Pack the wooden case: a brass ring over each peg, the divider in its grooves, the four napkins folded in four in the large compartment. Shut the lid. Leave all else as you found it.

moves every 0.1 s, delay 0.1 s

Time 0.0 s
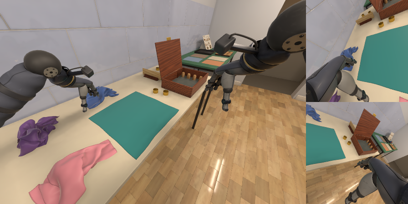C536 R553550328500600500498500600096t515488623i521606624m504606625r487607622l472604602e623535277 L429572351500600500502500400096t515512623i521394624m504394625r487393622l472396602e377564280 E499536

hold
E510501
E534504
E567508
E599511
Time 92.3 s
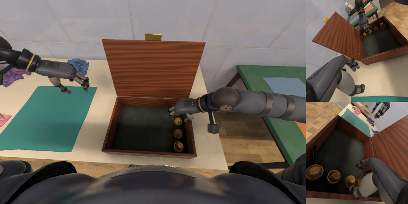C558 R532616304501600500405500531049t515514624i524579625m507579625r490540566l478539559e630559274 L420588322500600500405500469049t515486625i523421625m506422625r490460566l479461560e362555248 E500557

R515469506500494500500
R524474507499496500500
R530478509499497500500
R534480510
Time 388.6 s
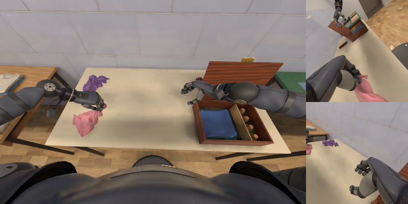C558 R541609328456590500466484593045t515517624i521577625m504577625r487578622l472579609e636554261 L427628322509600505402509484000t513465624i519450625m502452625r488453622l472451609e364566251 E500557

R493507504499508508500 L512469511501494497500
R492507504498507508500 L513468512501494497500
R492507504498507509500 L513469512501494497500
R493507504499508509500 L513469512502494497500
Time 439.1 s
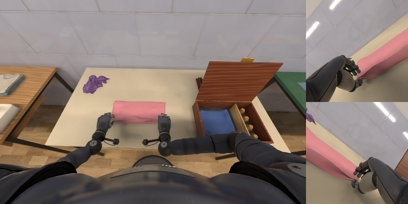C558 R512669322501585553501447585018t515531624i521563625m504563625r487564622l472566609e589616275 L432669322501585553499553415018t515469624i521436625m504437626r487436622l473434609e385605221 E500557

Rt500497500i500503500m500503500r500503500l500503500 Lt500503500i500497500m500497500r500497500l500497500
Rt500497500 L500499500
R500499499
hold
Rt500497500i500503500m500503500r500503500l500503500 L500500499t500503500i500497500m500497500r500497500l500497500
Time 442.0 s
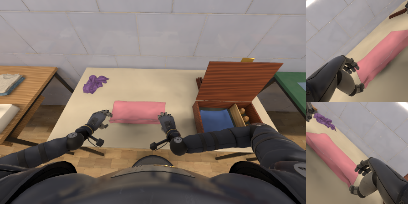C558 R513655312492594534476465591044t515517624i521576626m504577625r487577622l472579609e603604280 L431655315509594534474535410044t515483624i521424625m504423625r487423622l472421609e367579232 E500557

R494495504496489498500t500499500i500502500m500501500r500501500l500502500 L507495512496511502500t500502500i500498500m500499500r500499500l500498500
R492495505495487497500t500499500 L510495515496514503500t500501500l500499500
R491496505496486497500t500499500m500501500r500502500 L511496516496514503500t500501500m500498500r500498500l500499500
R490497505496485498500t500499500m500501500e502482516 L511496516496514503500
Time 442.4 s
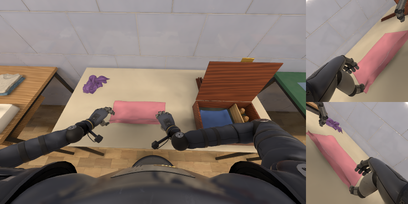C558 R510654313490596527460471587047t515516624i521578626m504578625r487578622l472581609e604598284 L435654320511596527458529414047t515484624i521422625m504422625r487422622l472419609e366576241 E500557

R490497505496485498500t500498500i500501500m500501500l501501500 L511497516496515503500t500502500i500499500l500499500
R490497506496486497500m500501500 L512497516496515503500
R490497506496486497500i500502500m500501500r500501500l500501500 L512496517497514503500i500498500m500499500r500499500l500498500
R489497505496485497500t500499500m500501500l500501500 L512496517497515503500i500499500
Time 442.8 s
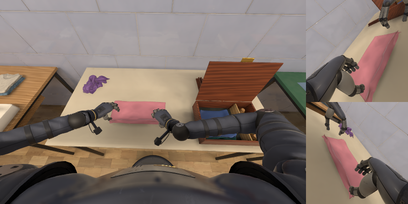C558 R506653315489597520443477579049t515515624i521579626m504579625r487579622l473582609e604593290 L439653326511597520441522423050t515486624i521421625m504421625r487421622l472419609e366574251 E500557

R490497504496485497500t500499500m500502500r500502500 L512497516496515503500t500501500i500499500m500499500r500498500
R490497505496486497500m500501500l500501500 L512496517496514503500
R489497505496486497500t500498500i500501500m500501500l500501500e490476521 L512496517496514503500t500502500i500499500m500499500l500499500e511484536
R489498505496485497500l500501500e488474522 L512497516496515503500e513488533
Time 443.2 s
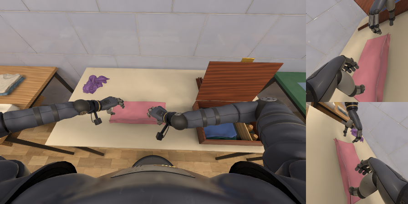C558 R501651317491599511424486563052t515514624i521580626m504581625r487581622l472583609e601582300 L445652334510599511423515438052t515487624i521420625m504420625r487419622l472417609e371566271 E500557

R489498505496485497500i500502500m500501500r500501500l500501500e486475521 L512498516497515503500i500498500m500498500r500499500l500499500e515495529
R488499505497486497500m500501500l500501500e483476520 L514498516497514503500
R486500505497487498500t500499500m500502500r500502500l500502500 L516500516497514503500t501501500i500498500r500498500l501499500
R482504506498487498500l500501500 L518504516498514503500
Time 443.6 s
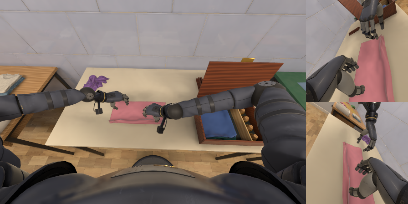C558 R495651319494600505411492546054t515512624i521582626m504581625r487582622l472584609e593571309 L451651341507600504410508456055t515488624i521418625m504418625r487418622l472416609e377567283 E500557

R480507506499487498500t500498500i500501500m500502500r500502500l500501500 L520507516499513502500t500502500i500499500m500498500r500498500l500498500
R478508506499487498500 L522508516500513502500
R477509506499488498500t500498500i500502500l500501500 L523509516500513502500t500502500i500498500
R477509506499488498500m500501500r500501500 L523510516500512502500r500499500
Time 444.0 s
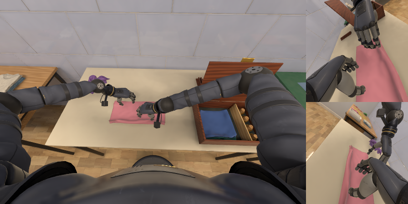C558 R488654321496600502405496529057t515511624i522583626m504583625r487584622l472586609e582566315 L458654347504600501404504473058t515489624i521417625m504417625r487416622l472414609e385571291 E500557

R478510506499487498500t500498500i499502500m500502500r500501500l500502500 L522510516500512502500t500502500m501499500r500499500l500499500
R478510505500487498500t500499500e444473509 L522509516500512502500t500501500e532509522
R478508506500489498500i500501500r500501500e437473503 L520509515500511502500t500501500i500499500m500499500r500499500
R483506506500492499500e445476499 L516506511500509502500m500499500
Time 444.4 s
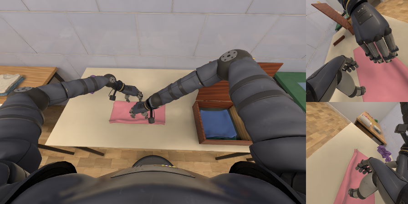C558 R478658323499600500401499510061t515509624i521585626m504585625r487585622l472588609e559555320 L468658355501600500400501492061t515491624i521416625m504416625r487415622l472413609e398576300 E500557

R489503504500495499500e462484496 L511504507500506501500
Re481493497
L502500500
R501500500
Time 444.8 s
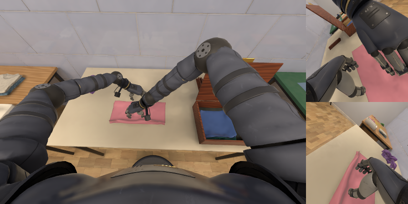C558 R473660325501600500400501502061t515509624i521585626m504585625r487585622l472588609e542547319 L473660358500600500400500501062t515491624i521415625m504415625r487415622l472413609e407579305 E500557

hold
hold
hold
hold
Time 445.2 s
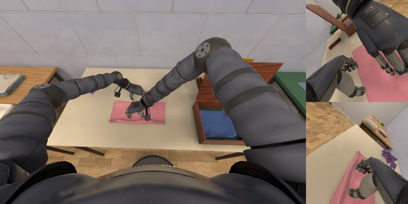C558 R473660325501600500400501502061t515509624i521585626m504585625r487585622l472588609e542547319 L473660358500600500400500501062t515491624i521415625m504415625r487415622l472413609e407579305 E500557

L499500500
R500500500
hold
hold
R500502501 L501503499
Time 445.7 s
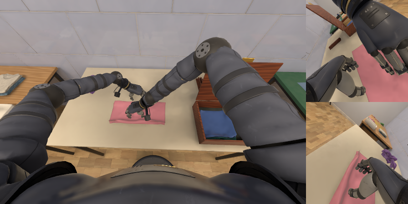C558 R473660325501600500400501502061t515509624i521585626m504585625r487585622l472588609e541547319 L473660358500600500400500501062t515491624i521415625m504415625r487415622l472413609e406579305 E500557

R500506502e502508501 L501506499
R501511502e503513501 L501511499e503503500
R501515503e502516500 L501515499e506508500
R501516504e501517500 L500516500e507511498
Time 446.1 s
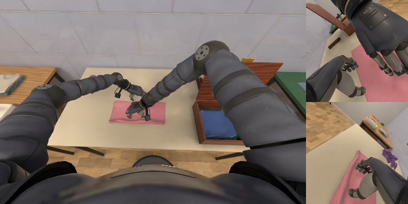C558 R473664326501600500400501502061t515509624i521585626m504585625r487585622l472588609e542552319 L473664358500600500400500501062t515491624i521415625m504415625r487415622l472413609e408581305 E500557

R500515503e501516499 L500515499
R500514502e501516499 L500514499
R500512502e501514499 L501512500
R501510501 L501510499
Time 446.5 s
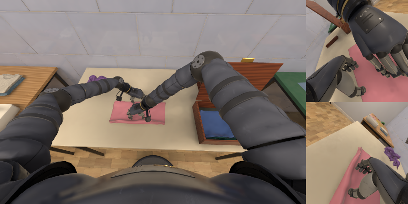C558 R473670327501600500400501502061t515509624i521585626m504585625r487585622l472588609e542558319 L473670358500600500400500501062t515491624i521415625m504415625r487415622l472413609e410584304 E500557

R500509500 L500508500
R500506500 L500506500
R500504500 L500504500
hold
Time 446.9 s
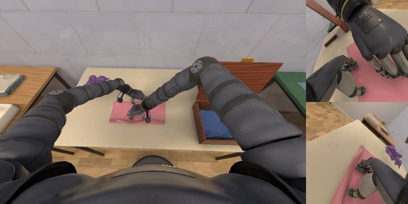C558 R473673328500600500400500502061t515509624i521585626m504585625r487585622l472588609e542561318 L473673358500600500400500501062t515491624i521415625m504415625r487415622l472413609e412587304 E500557

hold
R500503500 L500503500
hold
Rt500504500i500496500m500496501r500496500l500496500 Lt500495500i500505500m500504501r500504500l500504500
Rt500505500i500495500m500495500r500495500 Lt500494500i500506500r500505500
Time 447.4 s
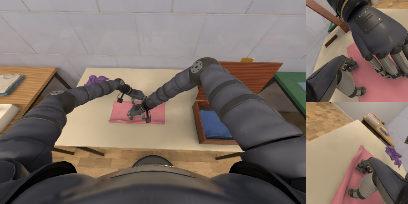C558 R473673328500600500400500502061t515508624i521585625m504585625r487585622l472588609e542562319 L473673358500600500400500501062t515492624i521415625m504415625r487415622l472413609e412587304 E500557

Rr500495500l500496500 Lm500505500r500505500l500504500
Rt500505500i500495500m500495500r500495500l500496500 Lt500495500i500505500m500505500r500505500l500504500
Ri500495500m500495500r500495500l500496500 Lt500496500i500505500m500505500r500505500
Rt500504500i500495500r500495500l500496500 Lt500496500i500505500m500504500r500505500l500504500
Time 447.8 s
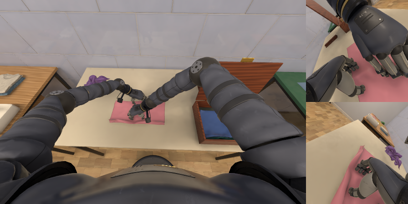C558 R472673328500600500400500502053t515512624i521581625m504580625r487580622l472582609e542562319 L473673358500600500400500501052t515487624i521421625m504420625r487421622l472418610e412587304 E500557

Rt500504500i500495500m500495500r500495500l500496500 Lt500496500i500505500m500504500r500505500l500504500
Rt500505500i500495500m500496500r500495500l500496500 Lt500496500i500505500m500504500r500506500
Ri500495500m500496500r500494500l500496500 Lt500495500m500504500r500506500l500504500
Rt501505500i500495500m500496500r500494500l500496500 Li500504500m500504500r500506500l500504500
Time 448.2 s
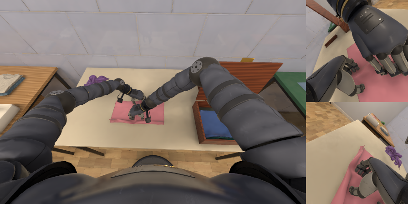C558 R472673328500600500400500502045t514515624i521576625m504574625r487573622l472577609e542562319 L473673358500600500400500501043t515484624i521427625m504425625r487427622l472423610e412587304 E500557

Rt501505500i500495500m500496500r500494500l501495500 Lt500495500i500504500m500504500r500506500l500504500
Rt500505500i500495500m500496500r500494500l501495500 Lt500495500i500504500m500504500r500506500l501504500
Rt500505500i500495500m500496500r500494500l500495500 Lt500495500i500504500m500504501r500506500l501505500
Rt500506500i500495500m500496500r500494500l500495500 Lt500495500i500504500m500504501r500506500l500505500
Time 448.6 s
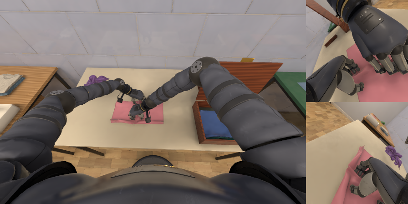C558 R472673328500600500400500502036t515519625i521571626m504569625r487566622l473571609e542562319 L473673358500600500400500501034t515480624i521431625m504430625r487435622l472428610e412587304 E500557

Rt500506500i500495500m500496500r500494500l500495500 Lt500495500i500504500m500504500r500506500l500505500
Rt500506500i500495500m500496500r500494500l500494500 Lt500495500i500504500m500505500r500506500l500505500
Rt500507500i500495500m500496500r500494500l500494500 Lt500495500i500504500m500505500r500506500l500506500
Rt500507500i500495500m500496501r500494499l500494500 Lt501494500i500504500m500504500r500506499l500506500
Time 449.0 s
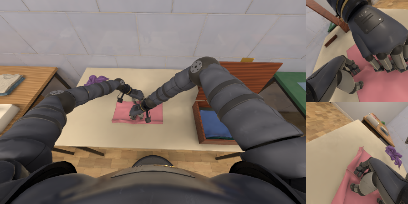C558 R472673328501600500400501502025t515524625i521565625m504564625r487558622l472565610e542561319 L473673358500600500400500501024t514475625i521436625m504436625r487442622l472434610e412587304 E500557

Rt501508500i500494500m500496501r500493499l500494500 Lt501494500i500504500m500505500r500507499l500506500
Rt501508499i500494500m500495500r501494500l500494500 Lt501494500i500505500m500505500r500506500l500506500
Rt501508500i500494500m500494500r501494500l500494500 Lt500493500i500505500m500505500r501505500l500506500
Rt500508500i500494500m500494500l500494500 Lt500493500i500505500m500505500l500506500
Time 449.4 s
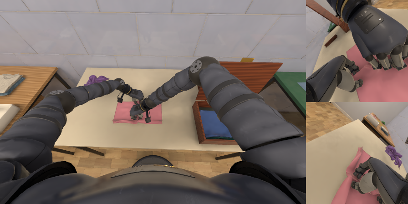C558 R473673328501600500400501502013t515530625i521558626m504558626r487551622l472557610e541561319 L473673358500600500400500501014t515470625i521440625m504442625r487450622l472442610e412587304 E500557

Rt500507500i500494500m500494500l500494500 Lt500493499i500505500m500505500l500506499
Rt500503499i500493499m500494500 Lt500492499i500506500m500505500l501505499
Ri500496499m500494499 Li500506500m500505500
Rt501514496i500494498m500497498 Lt500498500i500506499m500505500
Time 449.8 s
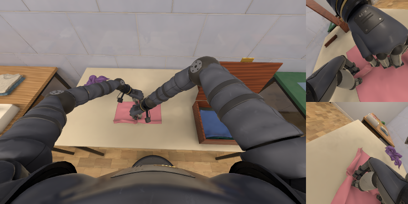C558 R472673328500600500400500502005t514532626i521552626m504551626r488548622l472549610e542561319 L473673358500600500400500501002t515465625i522447626m504448626r488453622l472450609e412587304 E500557

Rt503526492i499490496m501496497 Lt500496499m500503500
Rt504535487i498486494m501494496 Lt501484495i499508497m500503498
Rt505536485i498485493m501493496 Lt503473490i498513494m500506496
Lt504466485i497517492m500508495
